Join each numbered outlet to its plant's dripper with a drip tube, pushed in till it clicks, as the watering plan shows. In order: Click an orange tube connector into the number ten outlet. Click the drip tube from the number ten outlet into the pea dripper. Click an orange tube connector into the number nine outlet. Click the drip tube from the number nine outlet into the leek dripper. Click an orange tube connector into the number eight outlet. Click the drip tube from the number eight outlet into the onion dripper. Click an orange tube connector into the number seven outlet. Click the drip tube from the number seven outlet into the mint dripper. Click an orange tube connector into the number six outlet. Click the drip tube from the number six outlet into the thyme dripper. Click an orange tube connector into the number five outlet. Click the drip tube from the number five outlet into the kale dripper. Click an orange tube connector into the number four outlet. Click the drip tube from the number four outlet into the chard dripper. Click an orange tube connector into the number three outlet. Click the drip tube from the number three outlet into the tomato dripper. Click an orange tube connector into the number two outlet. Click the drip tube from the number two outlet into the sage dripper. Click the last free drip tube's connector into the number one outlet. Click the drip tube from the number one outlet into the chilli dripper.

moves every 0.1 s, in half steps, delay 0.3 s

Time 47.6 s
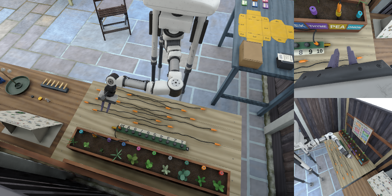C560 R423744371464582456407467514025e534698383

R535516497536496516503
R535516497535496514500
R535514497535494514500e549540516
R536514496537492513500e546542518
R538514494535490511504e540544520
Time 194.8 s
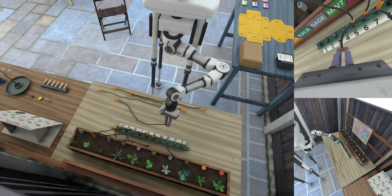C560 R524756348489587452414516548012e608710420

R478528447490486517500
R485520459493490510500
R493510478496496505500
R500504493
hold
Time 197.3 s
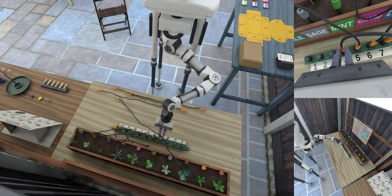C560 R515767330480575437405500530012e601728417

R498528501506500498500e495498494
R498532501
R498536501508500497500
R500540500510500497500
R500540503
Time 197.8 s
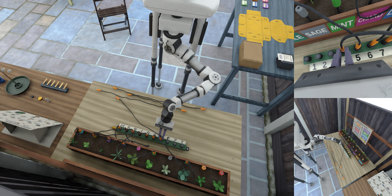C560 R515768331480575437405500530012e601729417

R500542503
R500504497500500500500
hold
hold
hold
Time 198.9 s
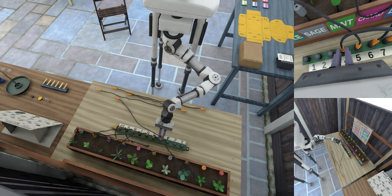C560 R515770330479575437405500531012e601729418

R500496497
hold
hold
R500500500500500500500
hold
hold
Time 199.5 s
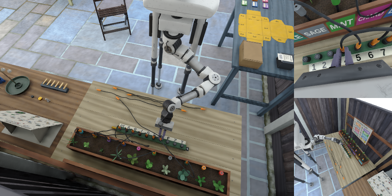C560 R515769330480575437405500531012e601729418

hold
R500500500500500500514
hold
hold
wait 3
R503498508
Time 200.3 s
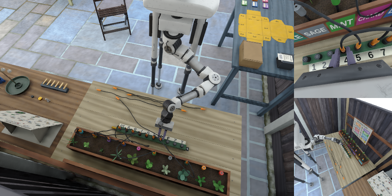C560 R515769330480575437405500531026e601729418

R510496527
R515490551503498500500
R522480573508496504500e536492543
R517476584518498507500e533482538
R499478583529502509500e521478519
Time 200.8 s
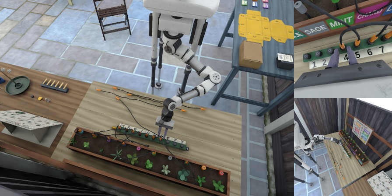C560 R516769334480575437405500531026e603729419

R473482572534508510504
R452486560536512508500
R442490553536514508506
R439492549536514508500
R439490549536516508503e469492458
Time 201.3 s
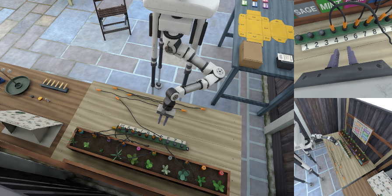C560 R515763355473585455406487531026e609726426

R438488548535516507500e465492456
R437488549535514507500e461500457
R435490550536510508500e458508459
R433492554538506507504e453510460
R431492555536502506500e448510459
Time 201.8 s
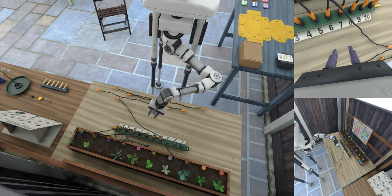C560 R498760369463592489412469536035e601724415

R429492555537498503500e447512462
R429494555536492501500e444512464
R429498552534486500500e448512469
R432500550532480496500
R437502546531478495503
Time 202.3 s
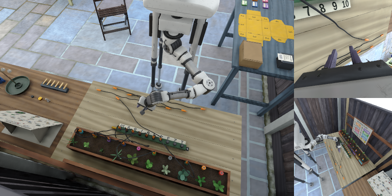C560 R479758383458588522415453525039e587726403

R440504544528476492500
R444504541526474491500
R447506536523474491500e464502484
R450506534523472491500e465500486
R452506533522472489500e466502488
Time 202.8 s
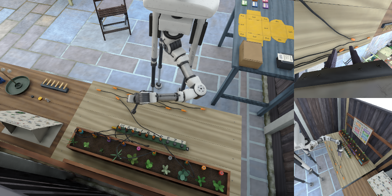C560 R461758396456582538411455494039e574729396

R452508533523472488500e465506489
R452508533523472488500
R452506533522472489500
R452506533523472491500
R454508532526472491500
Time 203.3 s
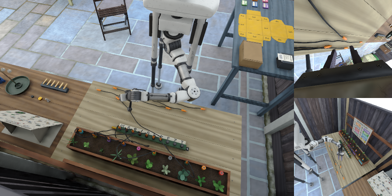C560 R448760405454578543413470462042e564730392

R458516528524474492500
R467526522524474495500e486520505
R476538515525476497500e501534514
R488544507522478499500
R494540502516484501500
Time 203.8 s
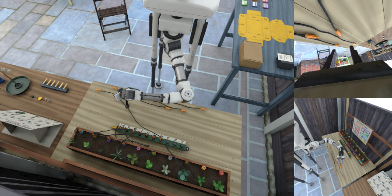C560 R436763413449572548424488436042e555734391

R498526501511490502500
R500512500
R500504500500498500500
hold
hold
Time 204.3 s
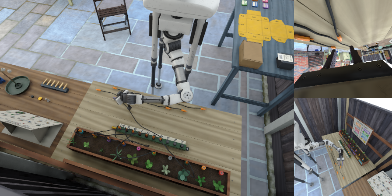C560 R433773415442564550435500424042e556743396

R503514500500500500485
R505526504500500500480
R504532505
R502532503
R501530502
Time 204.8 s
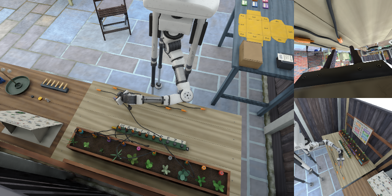C560 R433775415441564550435500424042e557744397

R500522500
R500512500
Re499494496
hold
R500500500500500500478
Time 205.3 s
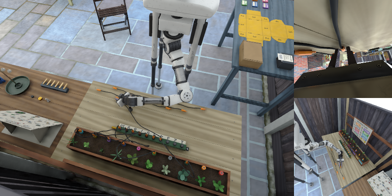C560 R434782416441564550435500424022e557748399

hold
hold
hold
hold
hold
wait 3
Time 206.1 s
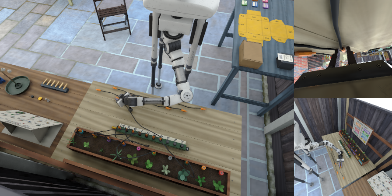C560 R434782416441564550435500424019e557747399

hold
R502478499493504498500
R502454496486510495500
R507438492478514494500
R513432488474516492500
R523434478471516491500e495420466
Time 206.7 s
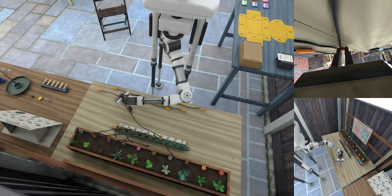C560 R434779415443567548434498425011e557746398

R532442466471518491500
R541450458470518492500
R546456451468518491500
R549458449468518491500
R549460449468518491500e521436495
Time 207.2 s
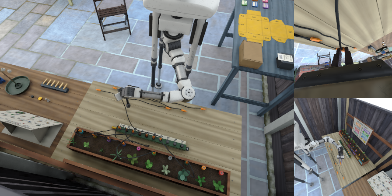C560 R440762409456581537422486438011e555727389

R548460447468518491500e520436497
R548462447468518491500e526440501
R550464446468518491500
R551466445470518490500
R551468445470518490500
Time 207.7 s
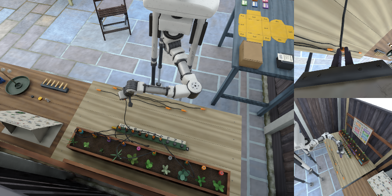C560 R453751396468593518412477458011e561711387

R550472443468518491500
R552476442468518491500e536462516
R553478441468518491500e541462519
R555484440470518492500
R555486440470518492500
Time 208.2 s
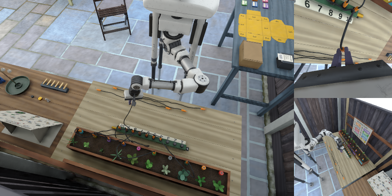C560 R467742381477597495405476481011e569699389

R554488438468518491500
R554490438468518491500e542484526
R549492432468516491500e538488524
R540494426470516492500e530494520
R523500416472516493500e514498509
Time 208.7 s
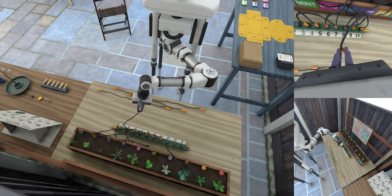C560 R482738364482594470402482504011e580692395

R507504411476512495500e499502498
R491508413482510496500e479510485
R480510418485508496500e470510480
R475512419488506497500e463508477
R474512420488506497500e461510477
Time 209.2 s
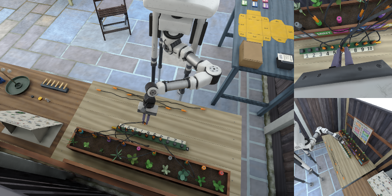C560 R489738342482585451403492521011e586691399

R472510421489506498500e458514476
R473510426489506498500e459514478
R477510438490506497500e464514482
R484508455493504500500e473506487
R491504477496502501500e489502495
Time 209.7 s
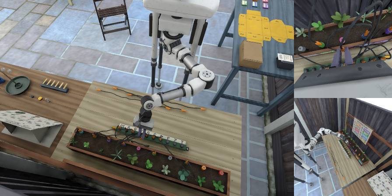C560 R483740320482580443404498528011e576694393

hold
hold
hold
hold
hold
hold
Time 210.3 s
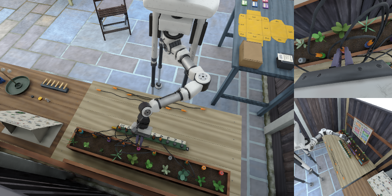C560 R480742312481577439405501531011e571695390

R500504497
R501508494498500501500
R501510494
R499510496500500503500
R499510498
R499510498
R500510500
R500512500
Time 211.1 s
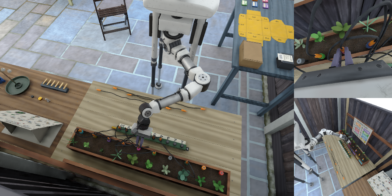C560 R480744311480577439405500531011e571697390

R500512500502500499500
R500514500
R500520500
R501524502504498499500
R501522502
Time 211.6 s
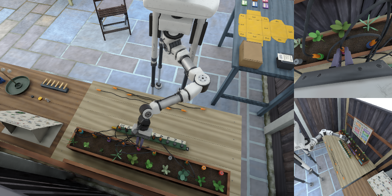C560 R480746311480576439405499531011e571699390

R501526502506500498500
R501530502
R501534502508500497500
R502538503509500496500
R502542503
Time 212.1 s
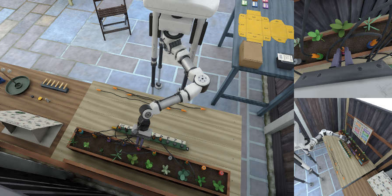C560 R480747311480576438405499530011e571700390

R501542502509500496500
R502544503e492506496
R502550503
R499506496500500500500
hold
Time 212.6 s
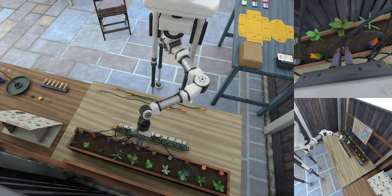C560 R480748311480576438405499531011e571701390

hold
hold
hold
hold
R499500498
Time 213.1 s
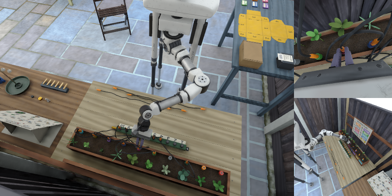C560 R480748311480576438405499531012e571701390

R499496498
hold
R499496498500500500500
hold
hold
R500500500500500500500
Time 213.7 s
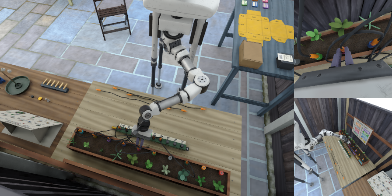C560 R480748311480577439405499531012e571700390

hold
hold
hold
R500500500500500500514
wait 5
R503498508
R510496527
R518492551499502498500
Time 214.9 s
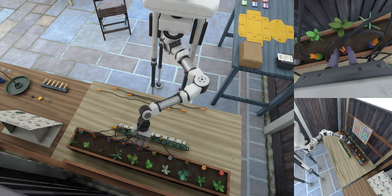C560 R480748311480577439405500531026e570700390

R526488575502506493500e547478523
R530486592507512485500e542464524
R535488601512516479500e538458524
R537492604514520475500e533456525
R537494602514522472500e533456525
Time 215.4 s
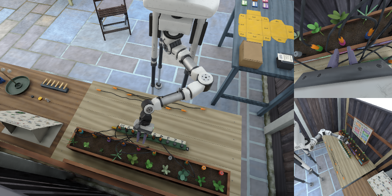C560 R484746321480577440405501532026e577698393

R538498596514522472503e521456522
R538504582516522471500
R537510567516522471506
R535514554516522471500
R535518544514522472503
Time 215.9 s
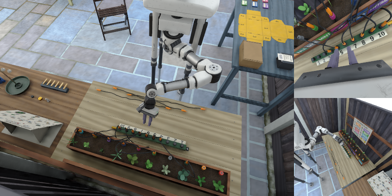C560 R493744348489587451415517550026e586687400

R534520540514522472500
R534520540516522471503e490478500
R533520538513522471500e487472499
R534520537513522471500
R534518537514522472500
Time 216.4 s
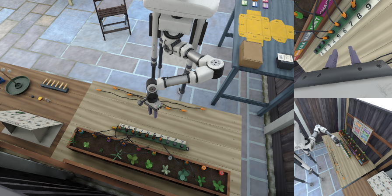C560 R503748363505593464434530569035e587681402

R534518540514522472503
R534518537514522472500
R534518537514522472500
R534516537514522472500
R534516537514522472500
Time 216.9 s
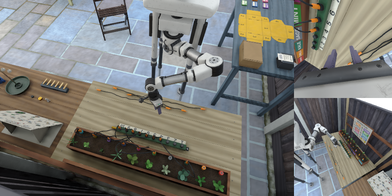C560 R512753373523594474459534584041e585676402

R534516537514522472500e474484492
R533516535513522471500e476490488
R533516535513522471500e475496486
R532518534514522472500e475500486
R531518532513520473500e471502484
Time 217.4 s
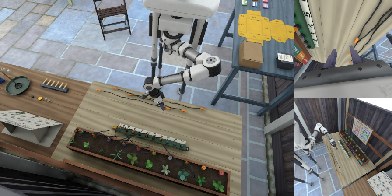C560 R521758383542588479486529595041e580673400

R525520527513520473500
R519526519513522473500
R513534511514520475500
R507538502512518476500
R504534499511518477500
